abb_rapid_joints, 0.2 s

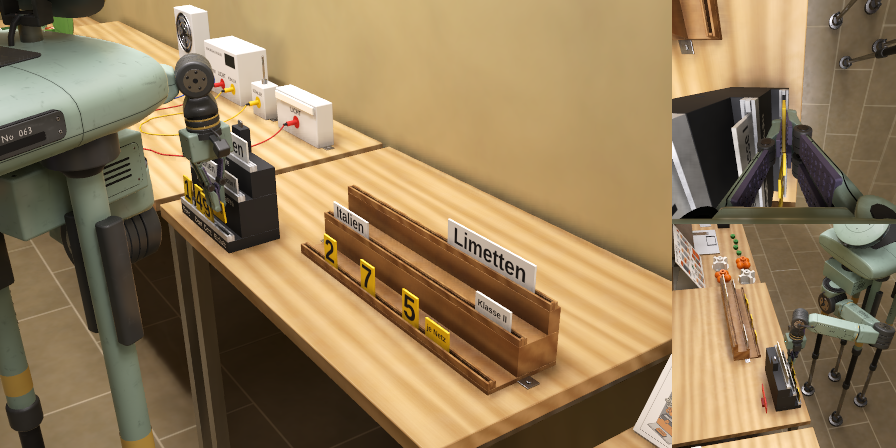R joints -87 100 71 127 71 95 70, 573 123 900, 6 -3 -100, -92 39 -7, 3. Torso joints 587. Base. Camera -468 -918 1523, 73 53 -43, 57 -82 -4
MoveAbsJ [-86.9,100.3,71.1,127.0,71.1,94.8,70.1], vmax, fine, tool0;
g_MoveTo 2.9;
Set_torso [586.7];
Set_base [0.0,0.0,0.0];

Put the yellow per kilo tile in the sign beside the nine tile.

MoveAbsJ [-87.0,99.7,72.2,127.6,72.2,94.1,70.0], vmax, fine, tool0;
g_MoveTo 0.0;
Set_base [-0.2,0.0,0.0];
